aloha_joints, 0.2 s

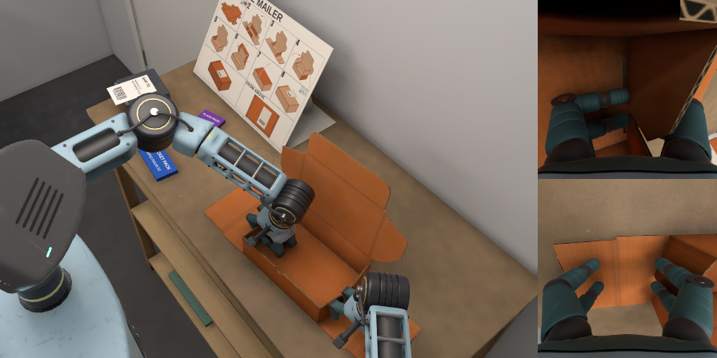R joints 78 57 -86 103 -94 75 129, 488 -210 29, 8 18 -98, -12 98 17, 69, tips 19 -43 129, 19 43 130, -19 42 129, -19 -43 130. L joints 95 8 -117 75 -85 86 161, 487 84 -7, -3 35 -94, -9 93 35, 0, tips 19 8 108, 19 -5 105, -19 -4 105, -19 9 109. Torso joints 676. Base. Camera 83 -454 1018, 39 50 -77, 79 -61 0
[1.660, 0.135, -2.037, 1.311, -1.477, 1.493, 2.809, 0.00, 0.019, 0.008, 0.108, 0.019, -0.005, 0.105, -0.019, -0.004, 0.105, -0.019, 0.009, 0.109, 1.362, 0.990, -1.494, 1.801, -1.637, 1.314, 2.260, 0.62, 0.019, -0.043, 0.129, 0.019, 0.043, 0.130, -0.019, 0.042, 0.129, -0.019, -0.043, 0.130, 0.676, 0.000, 0.000, 0.000]

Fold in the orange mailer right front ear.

[1.644, 0.123, -2.048, 1.295, -1.485, 1.485, 2.807, 0.00, 0.019, 0.004, 0.106, 0.019, -0.002, 0.105, -0.019, -0.002, 0.106, -0.019, 0.003, 0.105, 1.380, 0.838, -1.518, 1.775, -1.705, 1.368, 2.404, 0.62, 0.019, -0.043, 0.129, 0.019, 0.043, 0.129, -0.019, 0.043, 0.129, -0.019, -0.043, 0.130, 0.675, 0.000, 0.000, 0.000]
